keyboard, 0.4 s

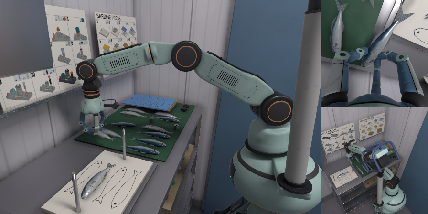R -253 398 736, 0 100 0, -47 0 -88, 20, tips 0 -25 146, 9 12 141, -7 13 141. Base. Camera 1381, 1 36 93, 100 -4 0

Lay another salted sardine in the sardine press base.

> d12 r11 s74 e31 x15 thumb 0 6 -4 index -8 -4 -6 middle 7 -4 -6
